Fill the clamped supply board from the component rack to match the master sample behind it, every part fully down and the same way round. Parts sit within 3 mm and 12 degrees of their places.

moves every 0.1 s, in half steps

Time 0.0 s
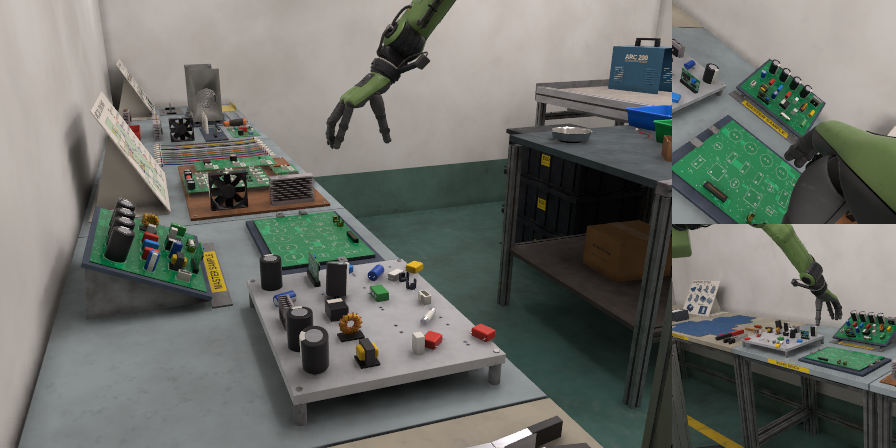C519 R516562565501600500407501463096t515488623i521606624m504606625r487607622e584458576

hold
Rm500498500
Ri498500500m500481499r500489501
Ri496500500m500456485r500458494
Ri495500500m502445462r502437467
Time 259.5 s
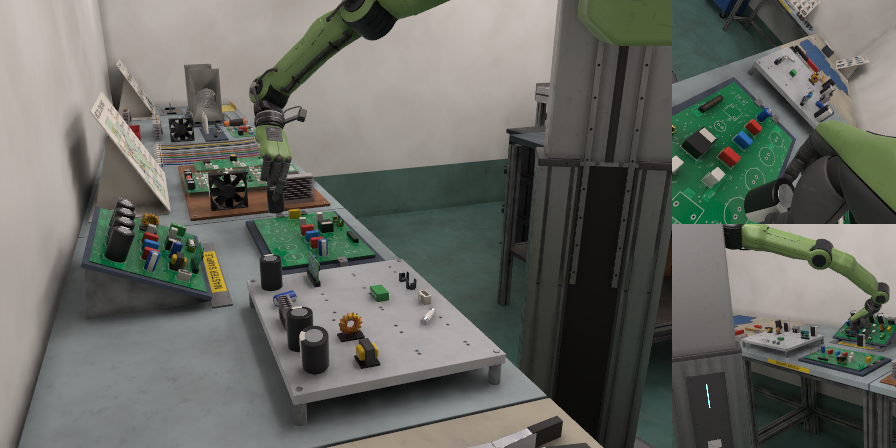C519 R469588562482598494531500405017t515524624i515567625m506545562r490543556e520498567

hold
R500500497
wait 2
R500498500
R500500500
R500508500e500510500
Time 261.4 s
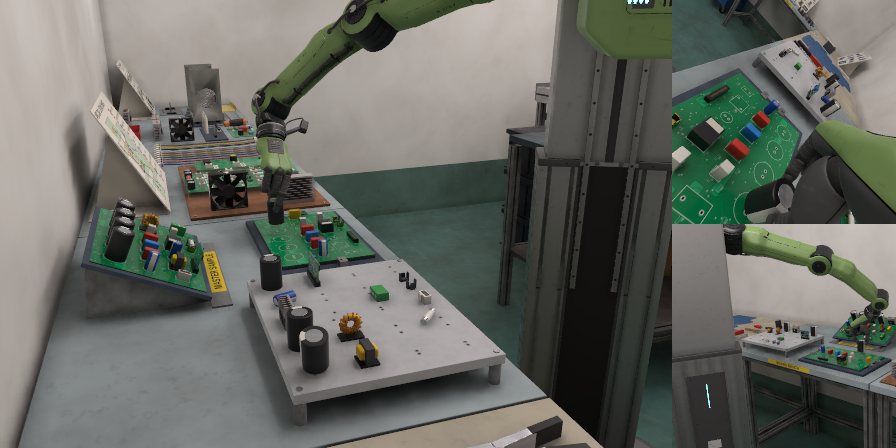C519 R469595562480598495529501404017t514524624i515567625m506545562r490543556e520504567

R500514500
R500508500501502501500t502519495i503482495
hold
hold
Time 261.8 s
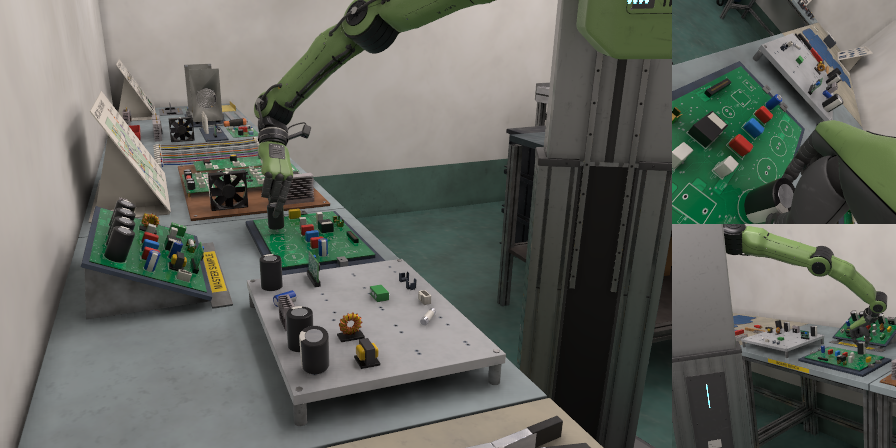C519 R469597562479598496527502404017t514524624i515567625m506545562r490543556e521505568

hold
R500502503500502500500
R500504503497504500500
R501504501497504500500
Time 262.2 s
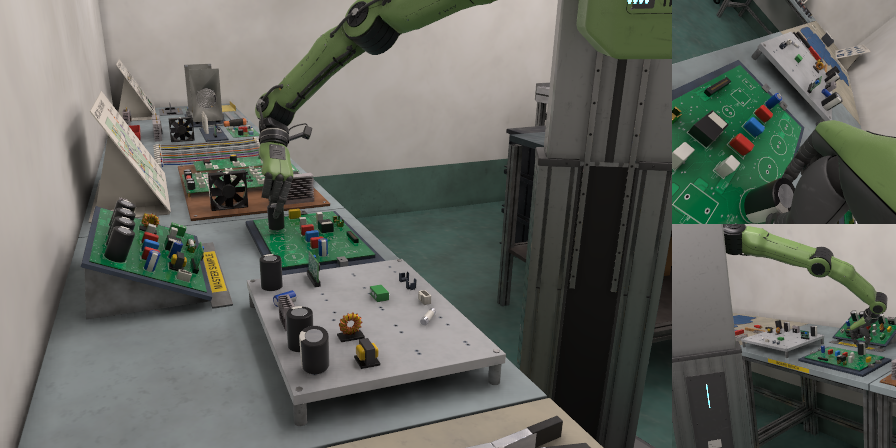C519 R469598562478598496525501403017t514524624i515567625m506545562r490543556e521505568

hold
R500502500
R501504501500500503500
R501506501
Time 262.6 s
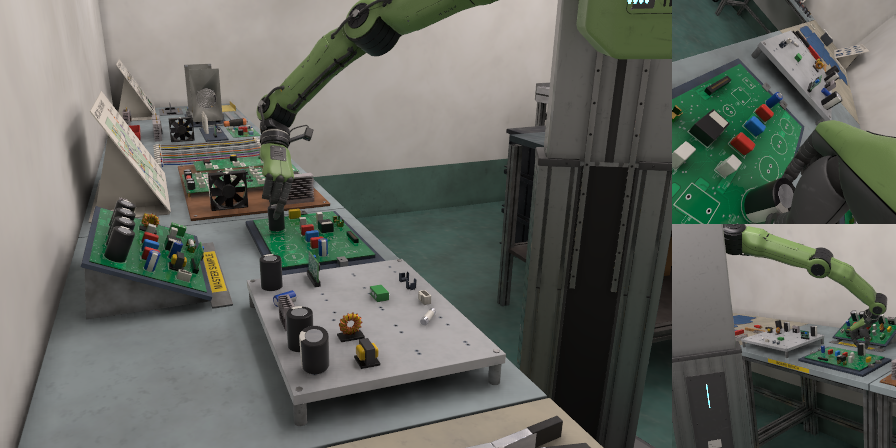C519 R469599562478597496525501403017t514524624i515567625m506545562r490543556e522506568

R501504501
R501504501
R500504500501500501500
R500504500t503519495
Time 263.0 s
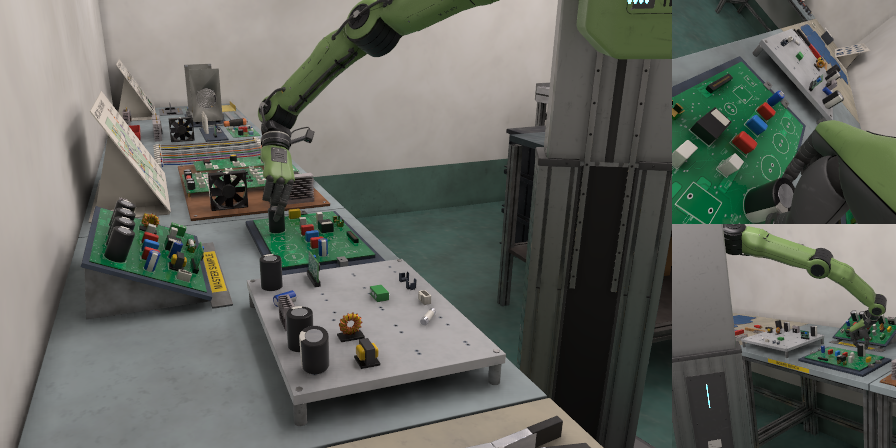C519 R469600562477597496525502403017t515524624i515567625m506545562r490543556e522506568

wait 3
R500502500
hold
R501504501499500501500
hold
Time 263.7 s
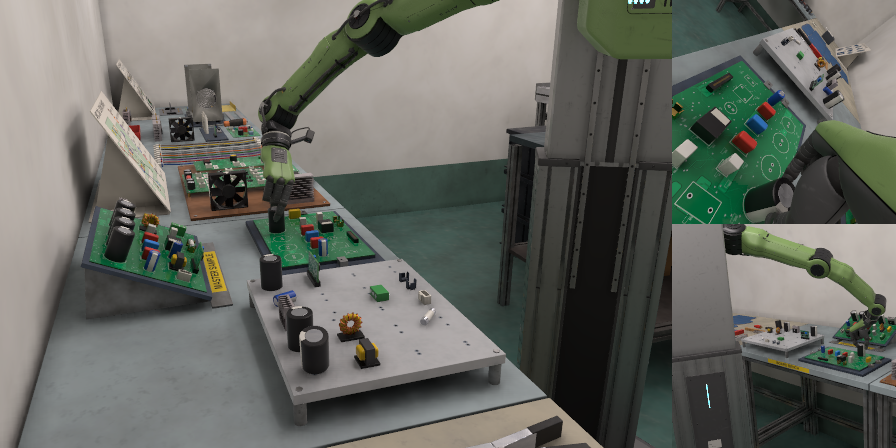C519 R469600562476597496525502403017t515524624i515567625m506545562r490543556e522507568

R500500500
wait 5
Rt502518495i503482495
Rt501509498i501491498
R500498503501500499500t500499500i499500500
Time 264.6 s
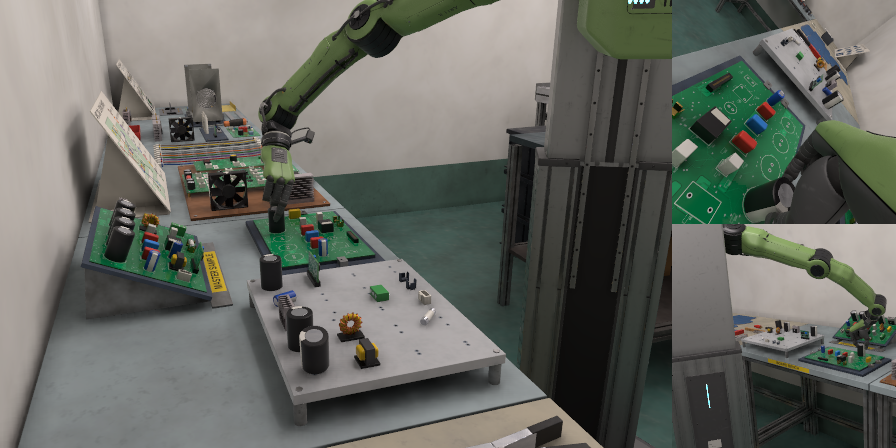C519 R469600562476597496525502403017t515524624i515567625m506545562r490543556e522507568

Rt500498500i500502500
R499496501t500497500i500502500
R497488500501500496500t500496500i500503500
R499476499500500492500t500495500i500506499m500499503r500499503
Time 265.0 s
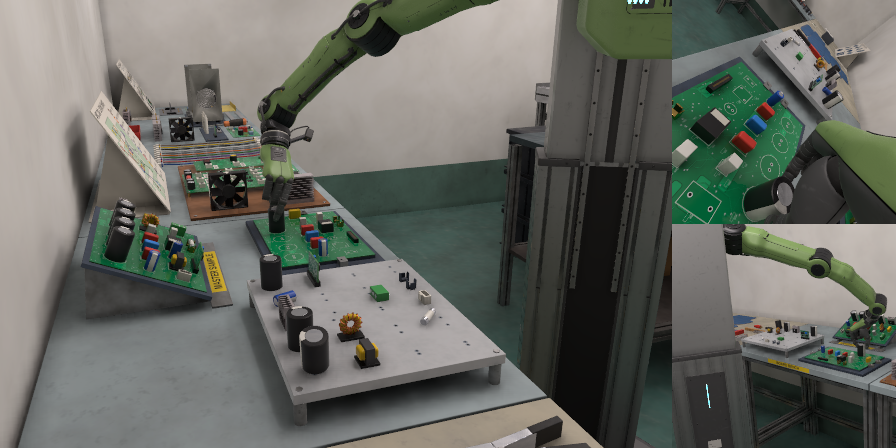C519 R469599562478597496525502403022t515521624i514572626m506545562r490543556e521506568

R497464497501500487500i501506499m500499507r500498506
R497456497502498483500i501504500m500498507r500497507
R500468497i500501500m500500506r500499506
Rm500500505r500500504
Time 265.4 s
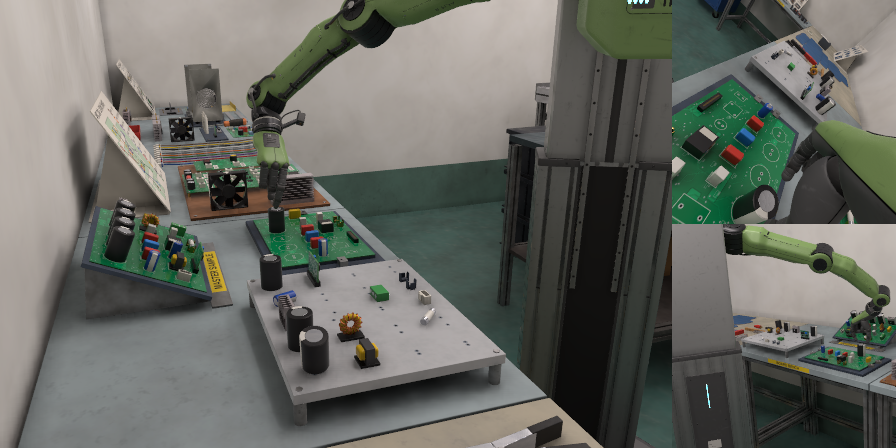C519 R468591562487599497526501403027t515518624i515577625m506543570r490540563e519502566

Ri500499500m500501504r500500503
R500500500500500500500
R500498500
R501488499e500490500
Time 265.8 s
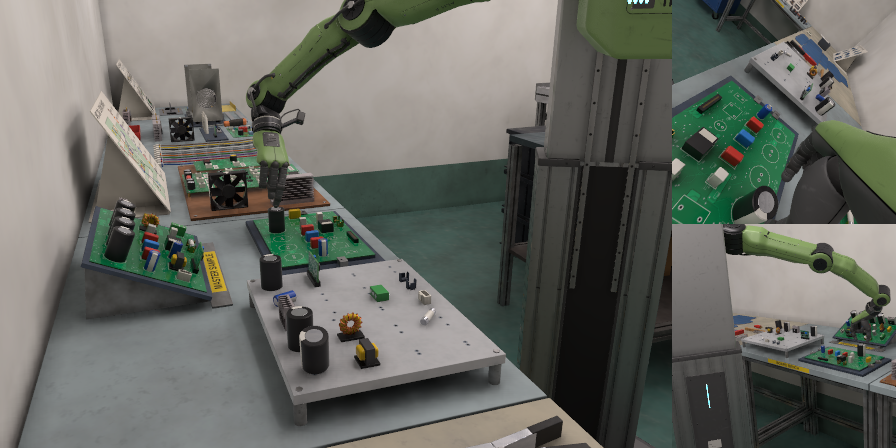C519 R468591562487599497526500403028t515517624i515576625m506544574r490540566e519502566

R501472499e500472500
R501456499e500458500
R501450499e499452499
R501450499e500452500
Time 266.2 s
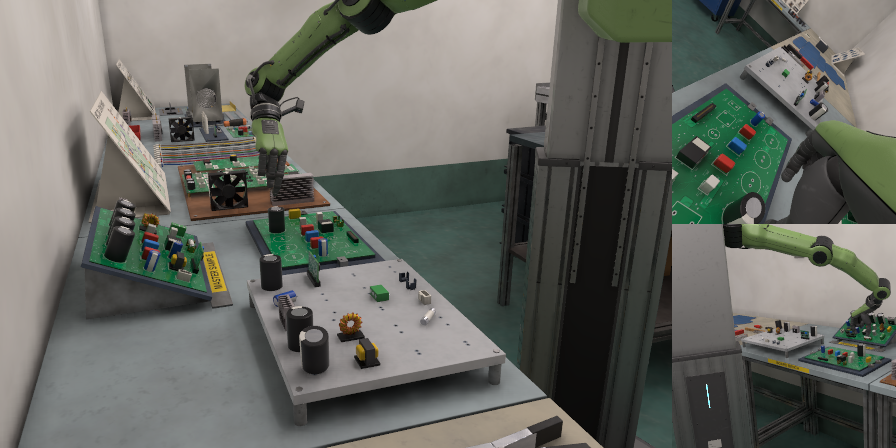C519 R468583562487599497526500403028t515517624i515576625m506544574r490540566e518494566

R501456499e500456500
R501472501
R501490501
hold
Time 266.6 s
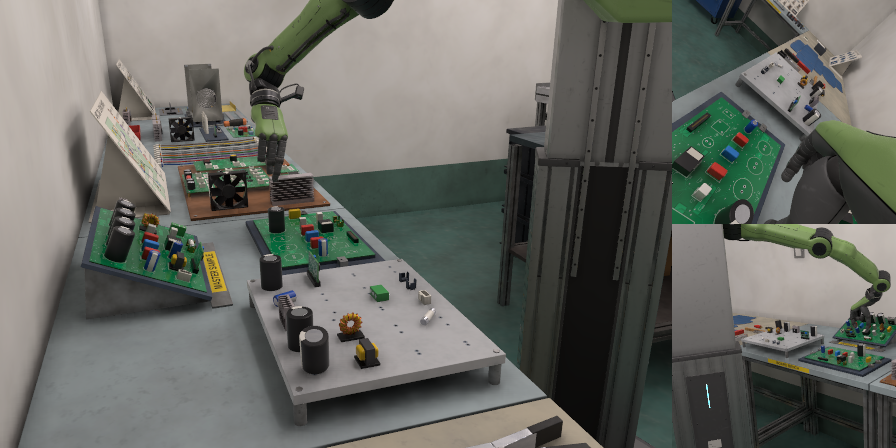C519 R469577562488599497526500403028t515517624i515576625m506544574r490540566e518488566

hold
hold
hold
R504506484500500500500t500504500i500496500
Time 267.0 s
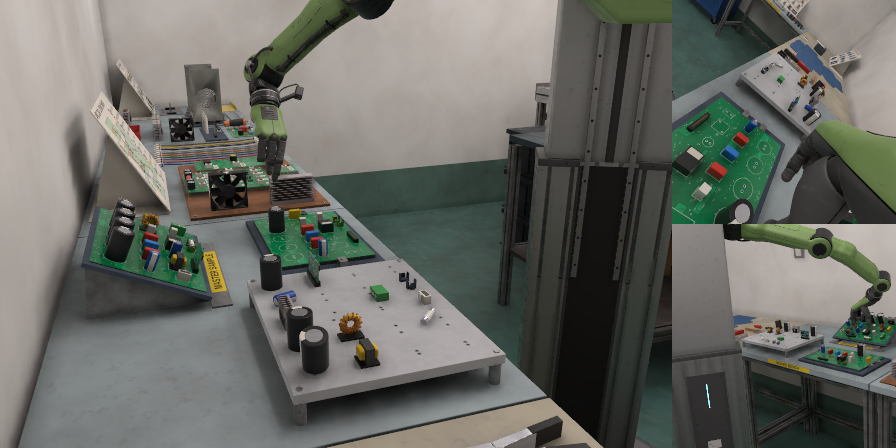C519 R468577562488599497526500403028t515517624i515576625m506544574r490540566e518488566

R507516466
R511524444497500497500t500504500i500496500
R515528429493502496500t500503500i500497500
R511526418491502495500t500503500i500496500
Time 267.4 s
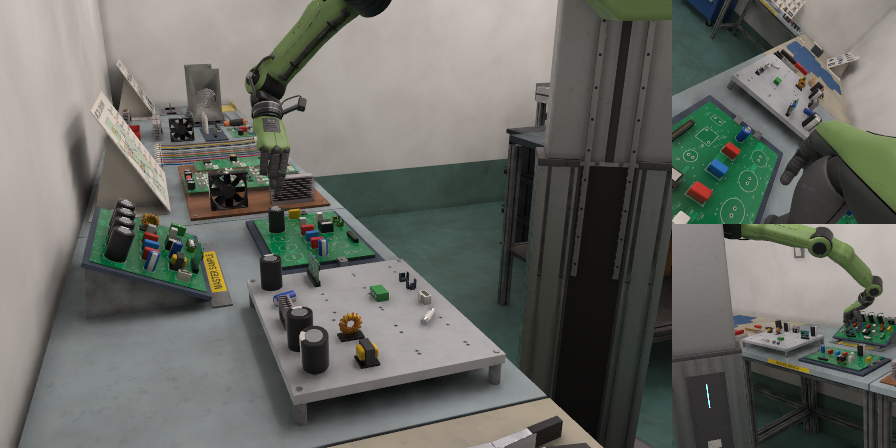C519 R471583549490599494525497403021t515522624i515571625m506544574r490540566e518487565

R510520413490502496500t500501500i500498500
R508512409489502495500t500504499i500495499
R511506406489502495500t501511498i501488497m500500497r500500497
R512502405486502495500t500501500i500498500m500500501r500501500
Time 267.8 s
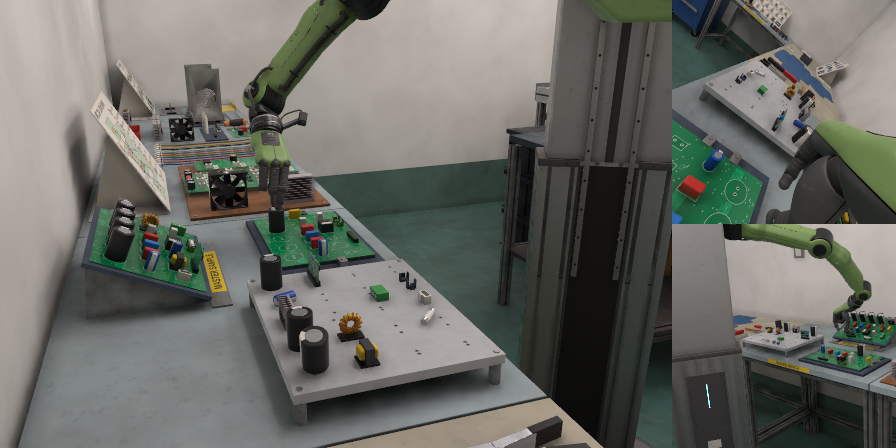C519 R473585530493599486524488404009t516529623i516563624m506544572r490540564e516488562

R513500408486504495500t499497501i499505501m500500501r500500501
R515498408486506495500t499494502
R517496406486506495500
R518496405484508493500
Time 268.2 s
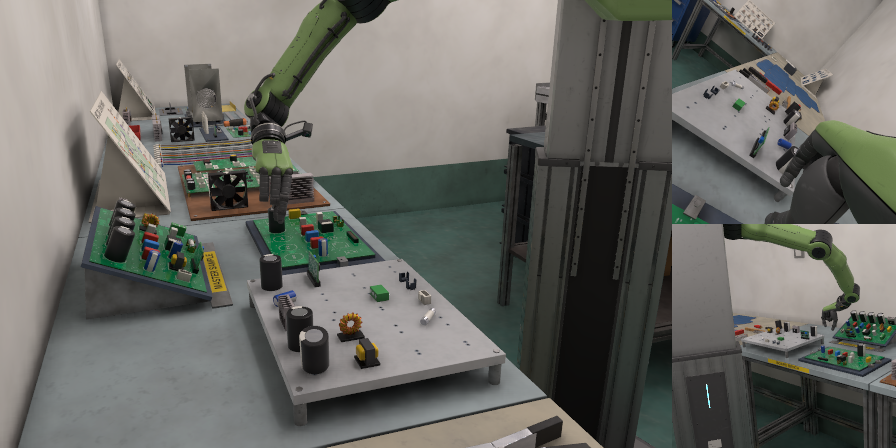C519 R476585510497597476519478405018t515524625i515570625m506544574r490540566e515490559

R518496405484508493500
R519494403484510493500
R521494405486512495500
R525496406486514495500
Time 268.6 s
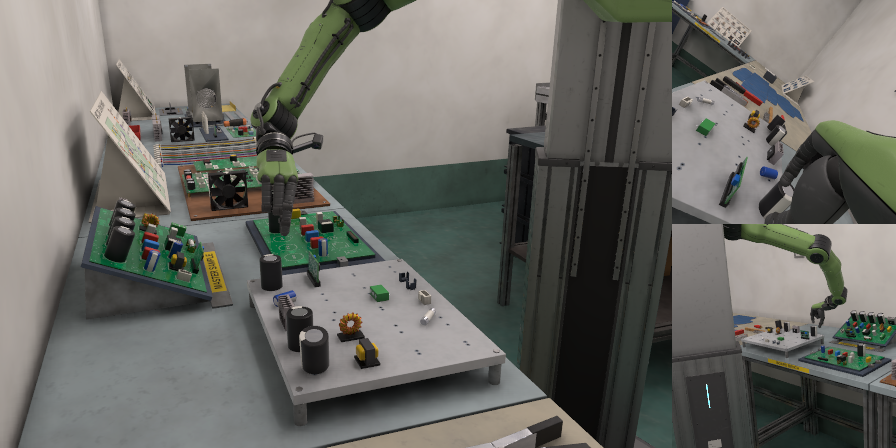C519 R481584489499594467511467406019t515523625i515570625m506544574r490540566e515494557

R525496409486516495500
R524496413487518496500
R521496419489520498500
R520494423490520496500
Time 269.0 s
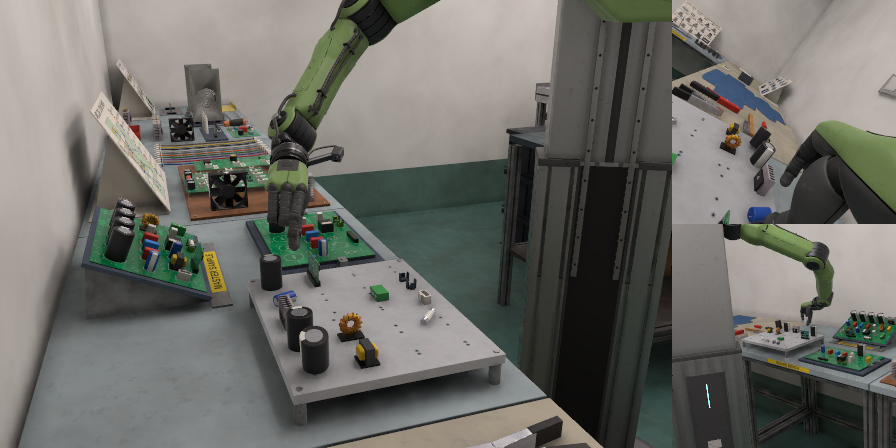C519 R485583471497591459497459409019t515523625i515570625m506544574r490540566e518500556

R520494426491520497500
R519494433494520497500
R516494439494522497500
R514494442494522497500
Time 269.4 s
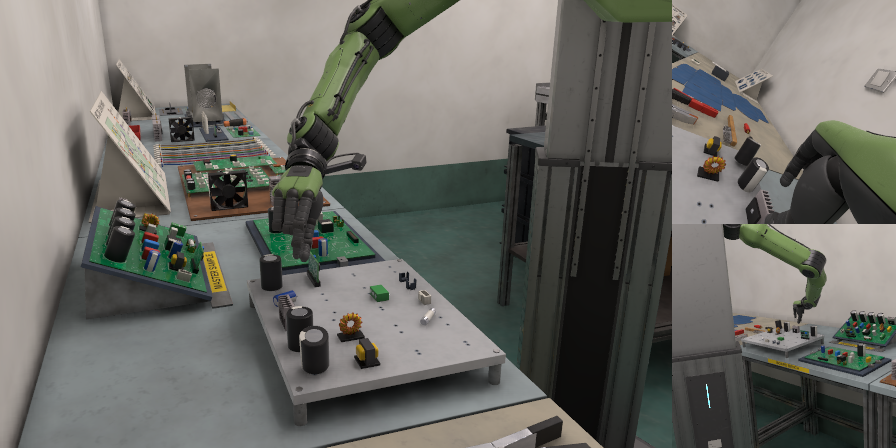C519 R489581458492589456483455412019t515523625i515570625m506544574r490540566e521507554

R512496446497522497500
R511496450497522497500
R511496453498522496500
R510496457498522496500
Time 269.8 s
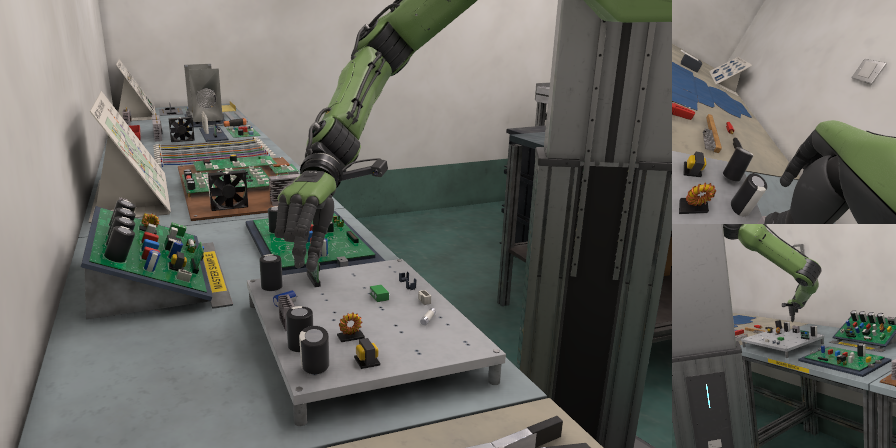C519 R491580447488589456468455417019t515523625i515570625m506544574r490540566e526515551

R507496460501522496500
R506496462501522496500
R509492462503522494500
R506492464504522493500
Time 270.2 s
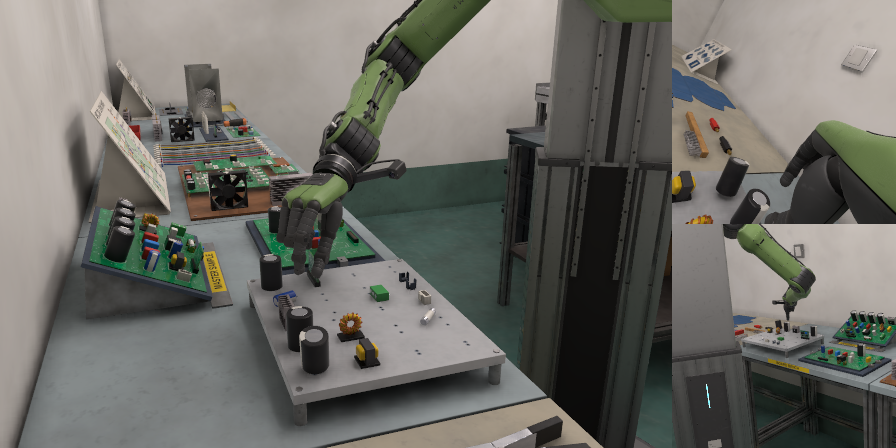C519 R492579440485590460453457423019t515523625i515570625m506544574r490540566e530522546

R505494466504522493500
R503496467505522491500
R505496469505522491500
R503498470507522490500
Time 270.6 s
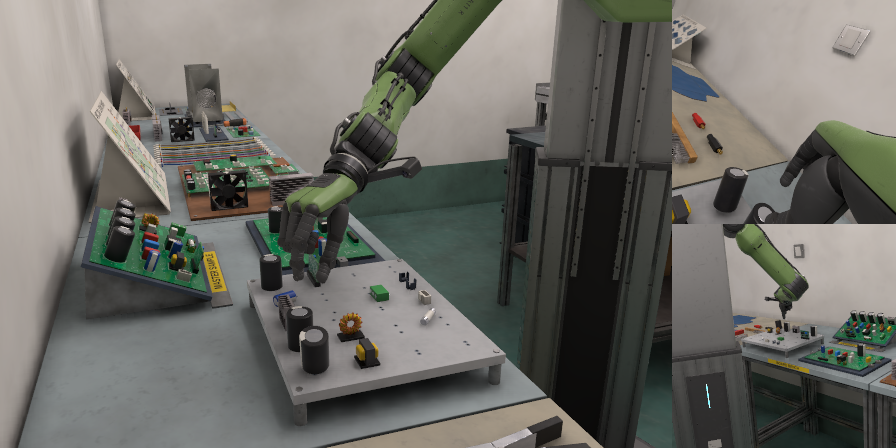C519 R493579433484592465439463430019t515523625i515570625m506544574r490540566e534528539

R503500473507522490500
R505498474508522488500
R506498476509522487500
R506498476508522486500
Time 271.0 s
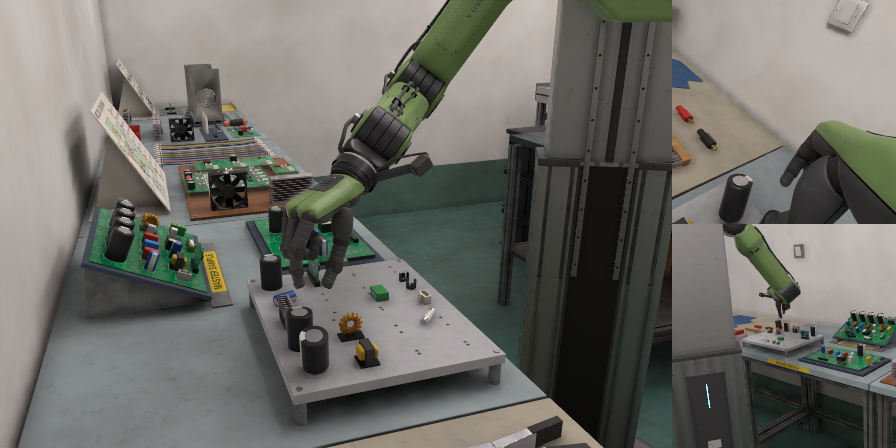C519 R494579428487596473425473439019t515523625i515570625m506544574r490540566e538533529

R506500479509522484500
R509500478512522484500
R512500478512522484500
R512500481512518484500
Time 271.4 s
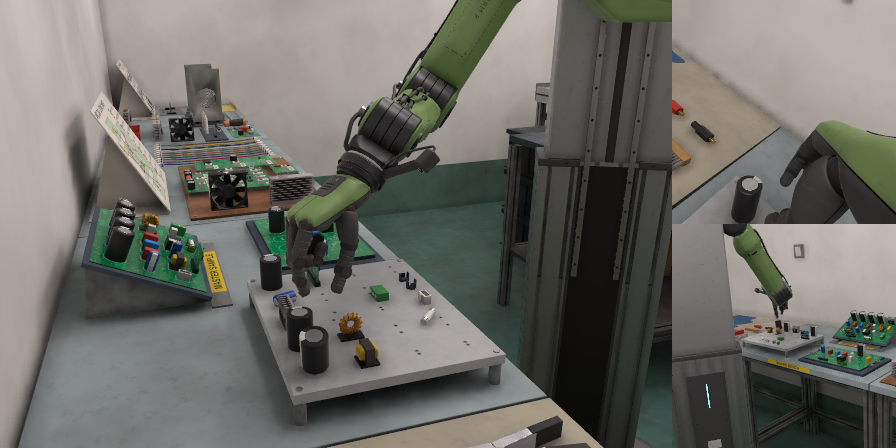C519 R497579424495598482414487451019t515523625i515570625m506544574r490540566e541536518

R511500485509516487500
R508500488507512490500
R507500493504508493500
R503498497503504497500
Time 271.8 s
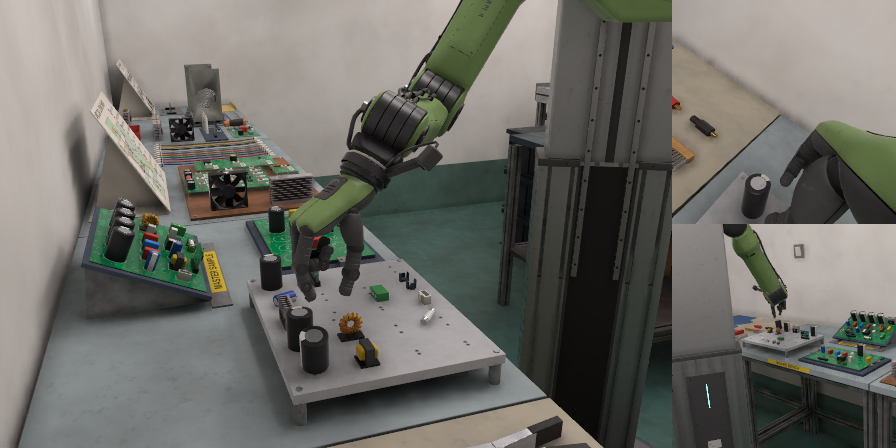C519 R498579422501599487410495457019t515523625i515570625m506544574r490540566e543536511

hold
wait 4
R499500501
hold
hold
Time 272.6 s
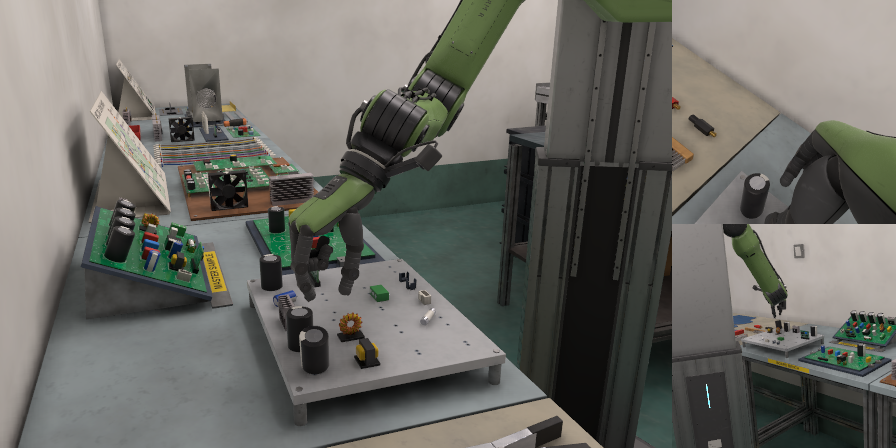C519 R498579422501599487410495457019t515523625i515570625m506544574r490540566e543536511

hold
B500500495
B500500481
B500500462
R499500501 B500500449
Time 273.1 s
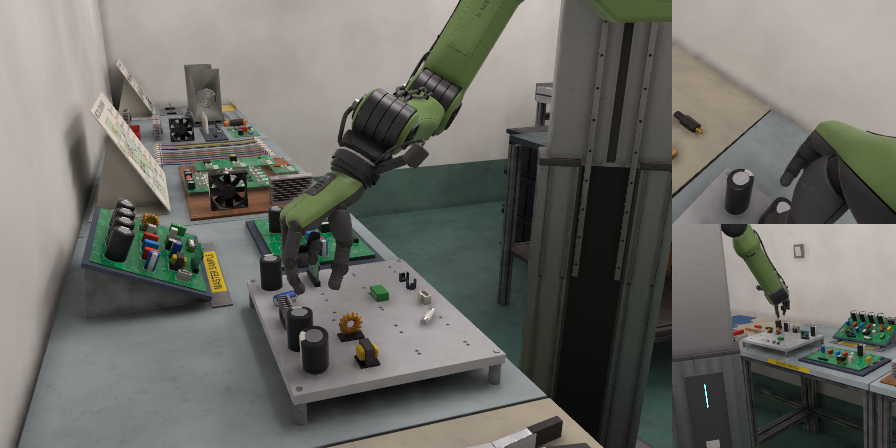C519 R493579429500599487408495462019t515523625i515570625m506544574r490540566e542536515

R499500504 B500500447
B500500457
R501500498 B500500475
hold
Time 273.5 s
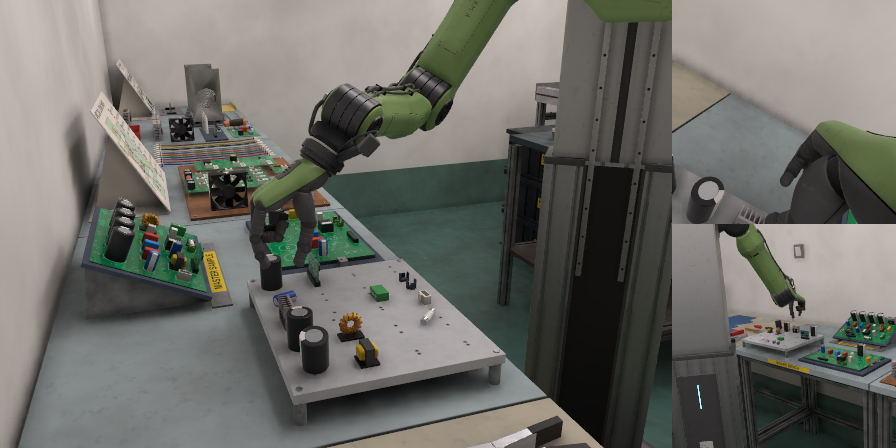C519 R482579448498599487404495474019t515523625i515570625m506544574r490540566e541536527

R502500494
hold
hold
hold
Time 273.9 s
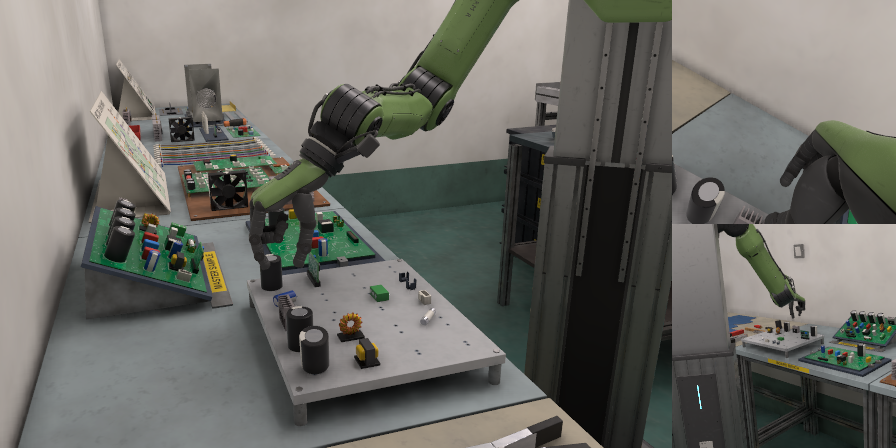C519 R482579447498599487404495474019t515523625i515570625m506544574r490540566e542536526

R503508499501500498500
R504520498
R505532496501498496500
R507538497501498496500
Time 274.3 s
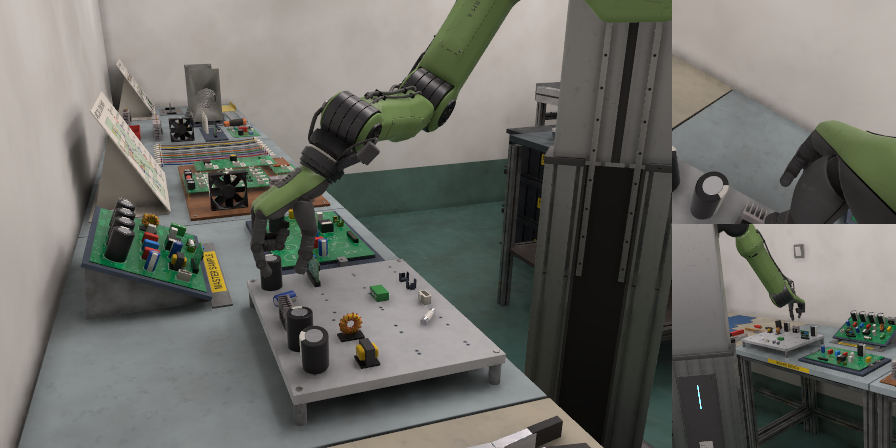C519 R483583446500599488404497473019t515523625i515570625m506544574r490540566e542537525

R507538497502498497500
R504532498502498497500
R502524497
R502518497501500498500
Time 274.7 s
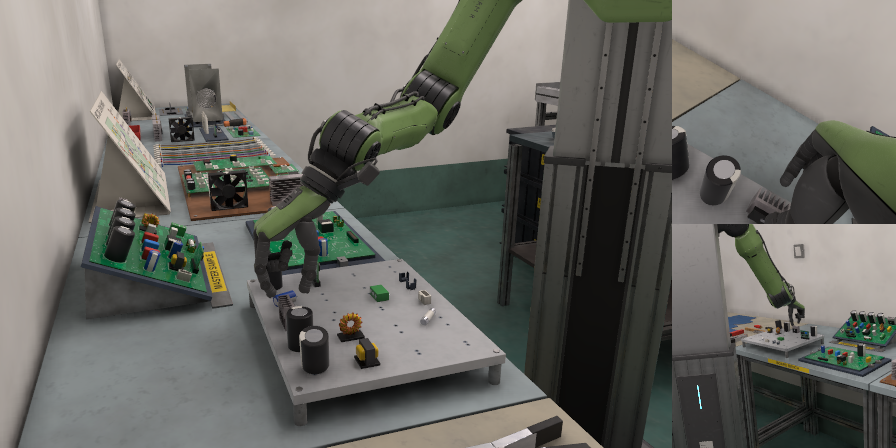C519 R484590446503599489404500472019t515523625i515570625m506544574r490540566e544538523

R503510499
R501504498500500500500
hold
R500500500
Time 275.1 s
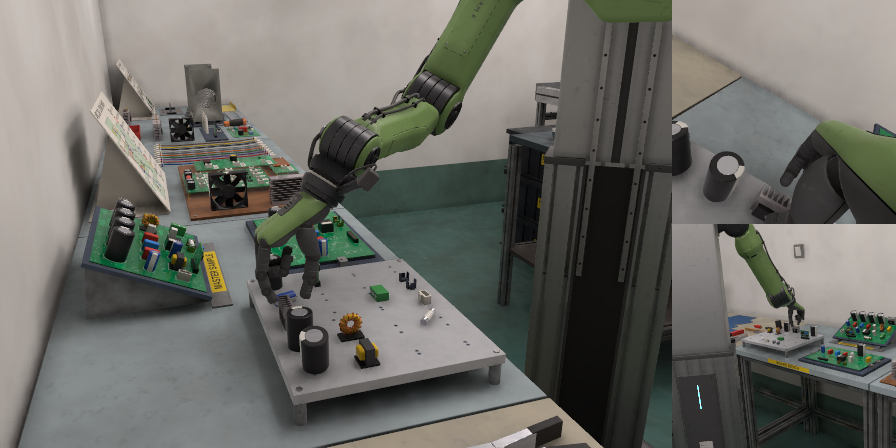C519 R484591446504599489404501472019t515523625i515570625m506544574r490540566e544538522

hold
R500504500500500500500
R500510500
R500512500
R498512499498500499500
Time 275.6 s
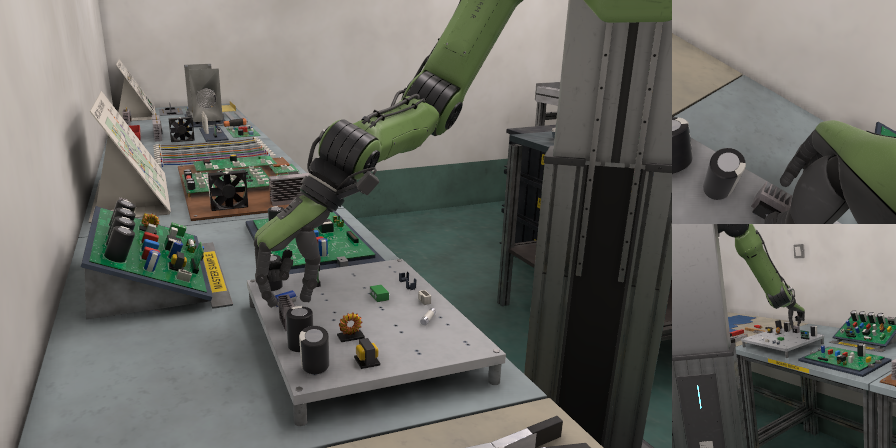C519 R484593446504599489404501472019t515523625i515570625m506544574r490540566e545538522

R498512499
R500512500
R499512502
R499512502
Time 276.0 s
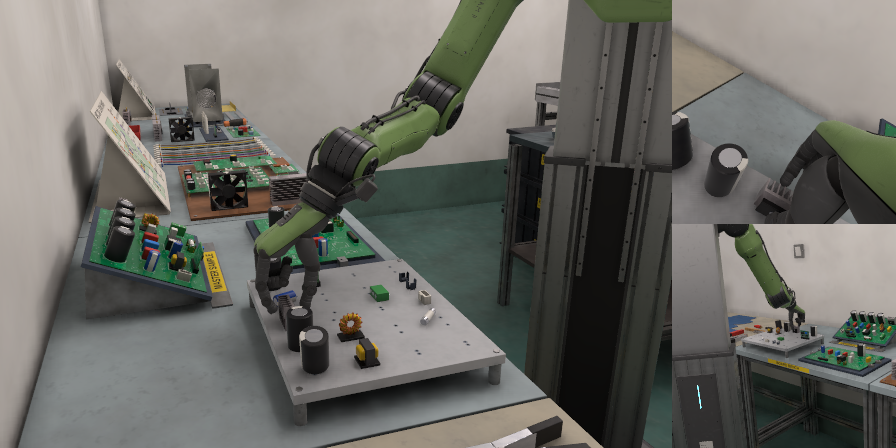C519 R484596446505599488404501472019t515523625i515570625m506544574r490540566e545538521

R500510500497500501500
R501508498
hold
hold
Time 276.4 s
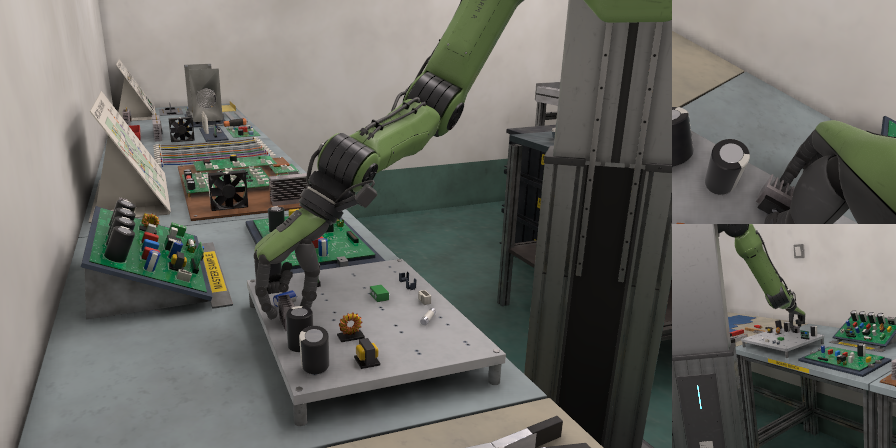C519 R484597446505599487404501471019t515523625i515570625m506544574r490540566e545538521

hold
R501500503t500508499i500496500
hold
R501498503i500496500
Rt500504500i500495500
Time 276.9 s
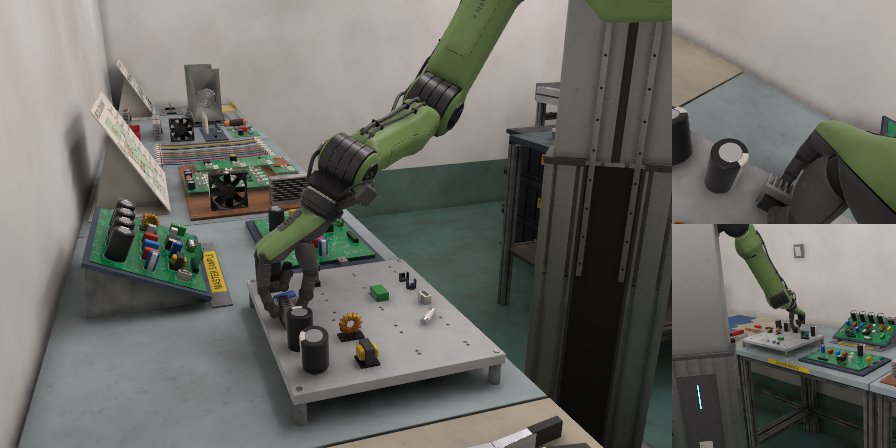C519 R484597446504599487404500472009t515531624i515566625m506544574r490540566e545538522

hold
Rt500503500i500495500
Ri501496499
Rt501510497i502489497m500500498r500501498
